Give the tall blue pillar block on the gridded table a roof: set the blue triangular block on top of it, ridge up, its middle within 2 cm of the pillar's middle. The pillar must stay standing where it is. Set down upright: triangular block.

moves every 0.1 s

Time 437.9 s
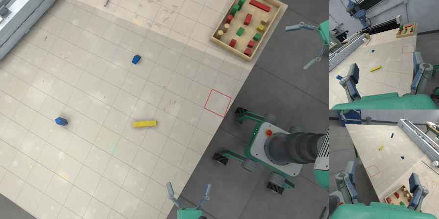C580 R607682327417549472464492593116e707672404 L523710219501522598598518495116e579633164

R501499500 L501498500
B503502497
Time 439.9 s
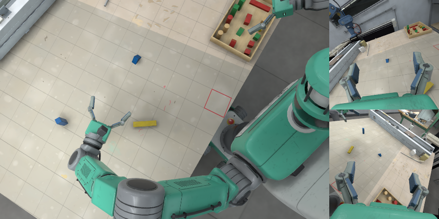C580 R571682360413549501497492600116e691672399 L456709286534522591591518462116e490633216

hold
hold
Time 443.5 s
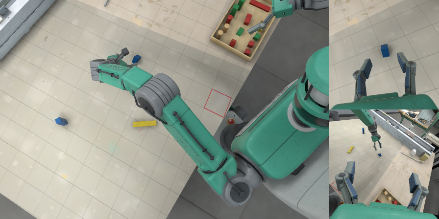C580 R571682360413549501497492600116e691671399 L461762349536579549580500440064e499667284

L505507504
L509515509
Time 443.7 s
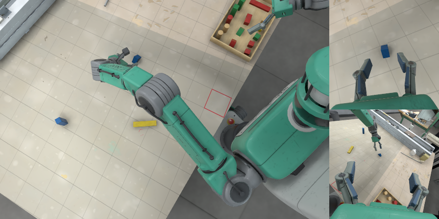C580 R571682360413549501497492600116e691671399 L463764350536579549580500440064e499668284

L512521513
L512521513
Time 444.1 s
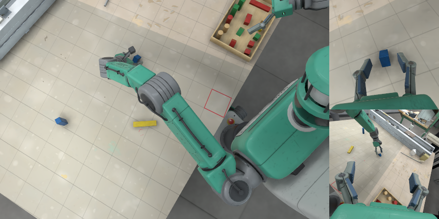C580 R571682360413549501497492600116e691671399 L467773355536579549580500440064e500675288

L505508505
L503504502
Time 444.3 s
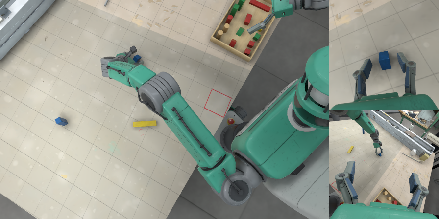C580 R571682360413549501497492600116e691671399 L468775357536579549580500440064e500677288

L502501500
L501500499
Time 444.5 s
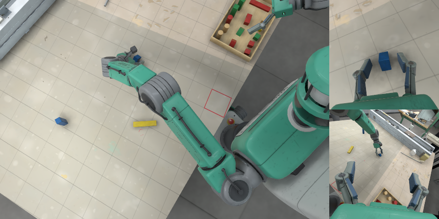C580 R571682360413549501497492600116e691671399 L468775357536579549580500440064e500678289

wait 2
L500498499500500500460
L500498499500500500460
L500499499500500500460
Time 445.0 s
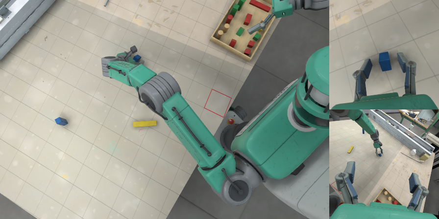C580 R571682360413549501497492600116e691671399 L468775357536579549580500440064e500678289

hold
L500499498500500500460
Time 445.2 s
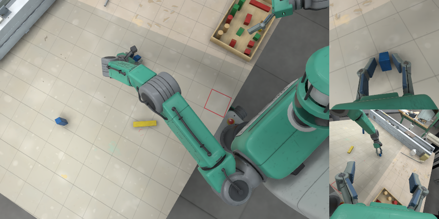C580 R571682360413549501497492600116e691671399 L468775357536579549580500440028e500678289

L501498498500500500472
hold
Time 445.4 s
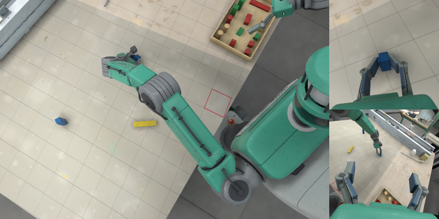C580 R571682360413549501497492600116e691671399 L468775357536580548580500440025e500678289

hold
hold
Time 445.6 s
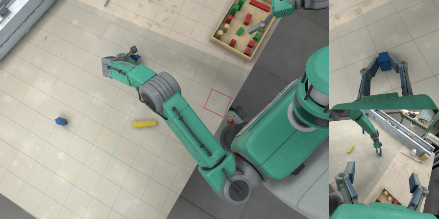C580 R571682360413549501497492600116e691671399 L468775357536580548580500440025e500678289

hold
L499495498
L499489497
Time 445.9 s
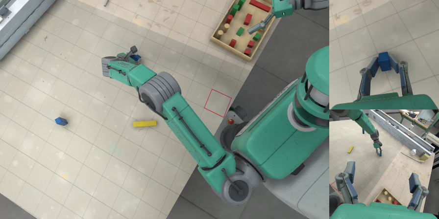C580 R571682360413549501497492600116e691671399 L468775357536580549580500440025e500678289

L494478490501498500500e502486497
L487468479501495500500
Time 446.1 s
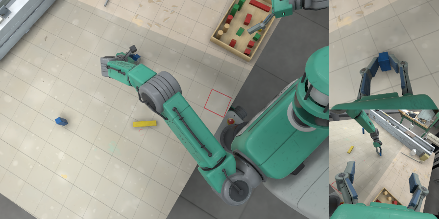C580 R571682360413549501497492600116e691671399 L467771355536579549581500441025e501674288

L479464468500492500500
L473468461500489500500
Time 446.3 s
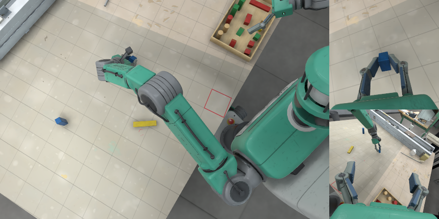C580 R571682360413549501497492600116e691671399 L463763349532579552584501446025e500666284

L471475458500486499500
L470480458500484499500e493478480
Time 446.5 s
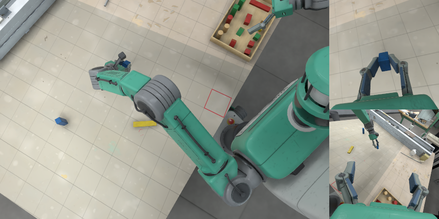C580 R571682360413549501497492600116e691671399 L456758341527579555589500455025e498659279

L470483458499483500500
L471485459499483500500
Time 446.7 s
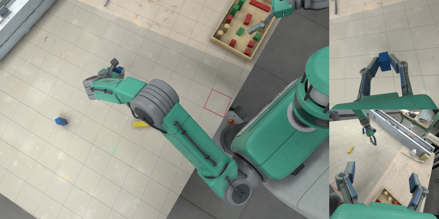C580 R571682360413549501497492600116e691671399 L450755332520579558594500467025e497655275

L471488459500482500500
L471489460500482500500e493488481
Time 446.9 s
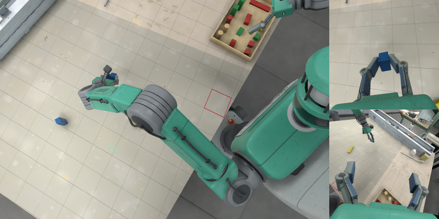C580 R571682360413549501497492600116e691671399 L444752324513579560598500480025e495651269

L471490460500482500500e495491484
L471491460500481500500
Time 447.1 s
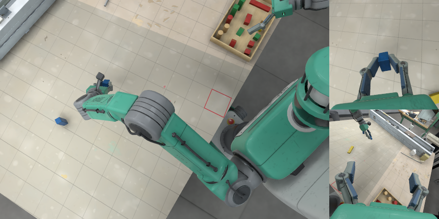C580 R571682360413549501497492600116e691671399 L437750315505579561600500493025e494648265

L470493459500481500500
L469493460500482501500
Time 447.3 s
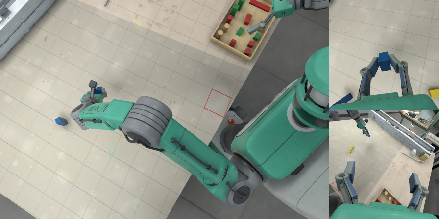C580 R571682360413549501497492600116e691672399 L431749307496579561600500507025e492646261

L469494459500482500500e493498487
L468495458499482500500
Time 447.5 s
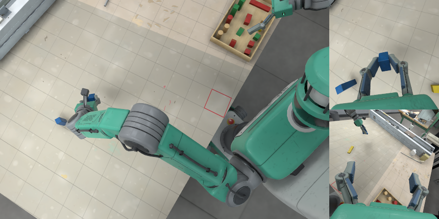C580 R571682359413549501497492600116e691671399 L424748298488579560598500520025e491645257

L467497458499483500500
L465497457500484501500
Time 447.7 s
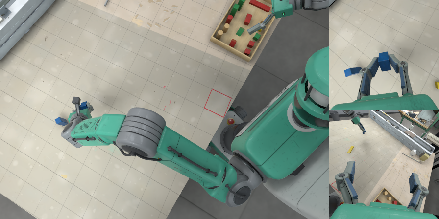C580 R571682360413549501497492600116e691671399 L417747289481580557595500532025e489645254

L466499459500486501500e486510487
L468501462500489500500e486514490
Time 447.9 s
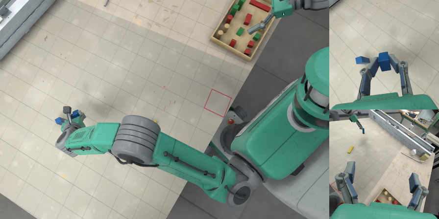C580 R571682359413549501497492600116e691671399 L409747280474579555591500542025e486647251

L474502471500493500500
L482501481
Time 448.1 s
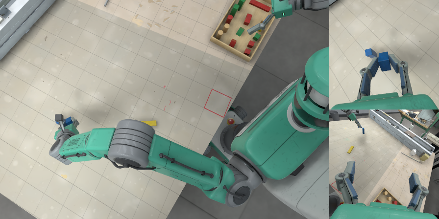C580 R571682359413549501497492600116e691672399 L403748274472579554588499547025e483650248

L490499490500499501500
L496498495
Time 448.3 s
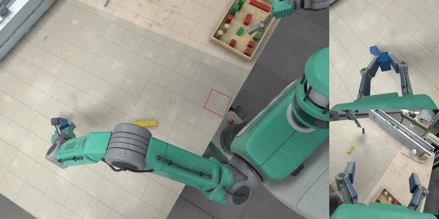C580 R571682359413549501497492600116e691672399 L400749272471579554588500548025e482651247

hold
hold
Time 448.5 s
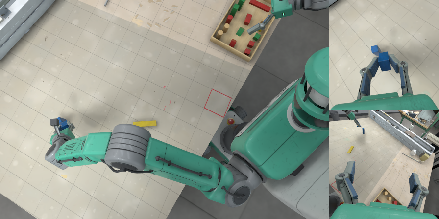C580 R571682359413549501497492600116e691671399 L400748271471579553588500548025e481651247

hold
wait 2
L503498501
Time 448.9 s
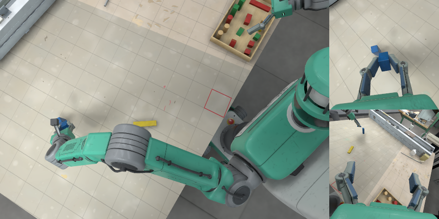C580 R571682359413549501497492600116e691671399 L400748271471579553588500548025e481651247

hold
L502497501
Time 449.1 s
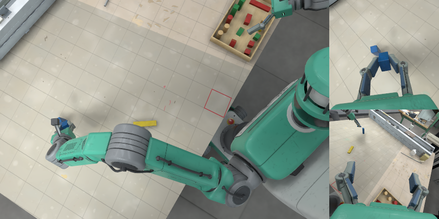C580 R571682359413549501497492600116e691671399 L400748271471579553588500548025e482651247

hold
hold
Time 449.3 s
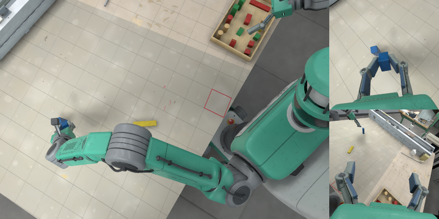C580 R571682359413549501497492600116e691671399 L400748272471579553588500548025e482651247

L490499505500499500500
L479499511500498500500
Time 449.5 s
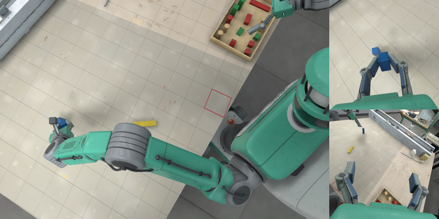C580 R571682359413549501497492600116e691671399 L397748273471579553587500549025e481652247

L473503515500497500500
L472506515
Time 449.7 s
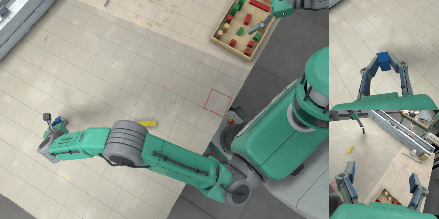C580 R571682359413549501497492600116e691671399 L391750277470580552586499550025e479657249

L480510510
L490512504500499501500
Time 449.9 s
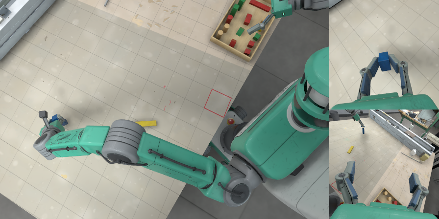C580 R570682359413549501497492600116e691671399 L387752279470580552586500551025e477663250

L497511501
L500508500e497512505
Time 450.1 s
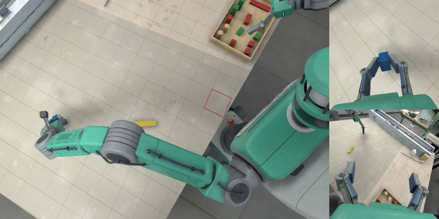C580 R571682359413549501497492600116e691671399 L386755279469580552586500551025e476666250

L501504500e498509504
L501502500500500500500
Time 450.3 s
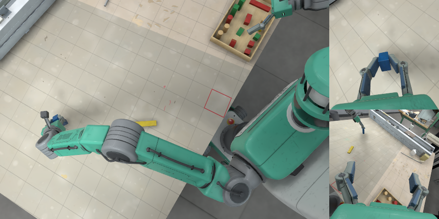C580 R571682359413549501497492600116e691671399 L386756279469580552586500551025e476667251

hold
hold
L502498499
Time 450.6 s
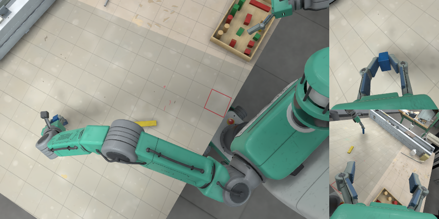C580 R571682359413549501497492600116e691672399 L386756279469580552586500551025e475668251

hold
hold
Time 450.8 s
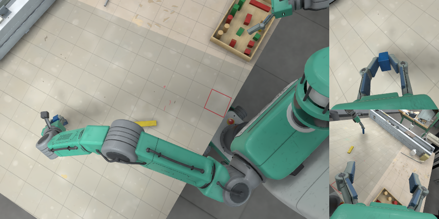C580 R571682359413549501497492600116e691672399 L386756279469580552586500551025e475667251

L501498500
L501498500500500500523
hold
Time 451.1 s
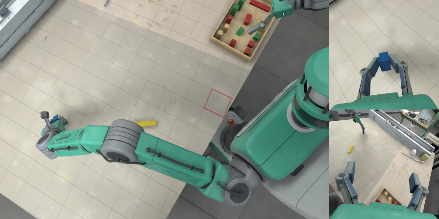C580 R571682359413549501497492600116e691672399 L386756279469580552586500551025e475668251

hold
hold
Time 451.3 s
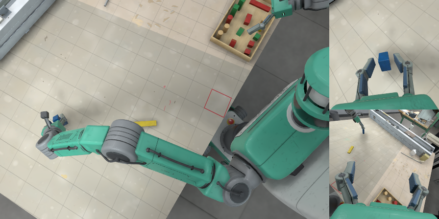C580 R571682359413549501497492600116e691672399 L386757279469580552586500551048e475668251

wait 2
L502497499
L504491496
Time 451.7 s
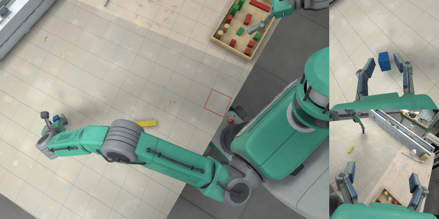C580 R571682359413549501497492600116e691672399 L386756279469580552586500551048e475667251

L506483491
L510471485
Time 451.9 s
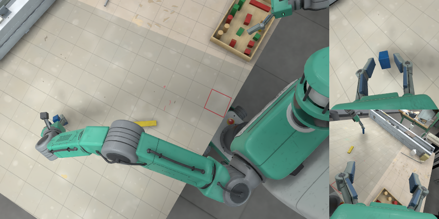C580 R570682359413549501497492600116e691672399 L387754277469580552586500551048e476664250

L513461480
L515456479e514467494
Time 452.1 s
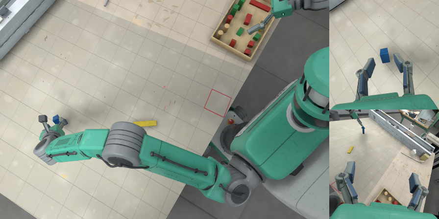C580 R570682359413549501497492600116e691672399 L390746273469579552586500551048e479657248

L514457479e515471496
L511467484
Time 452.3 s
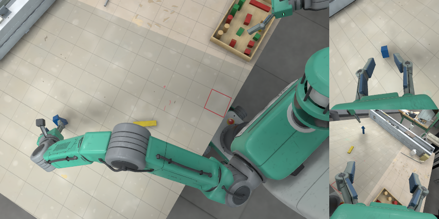C580 R571682359413549501497492600116e691671399 L393737268469579552586500551048e482650247

L507478490
L504489495
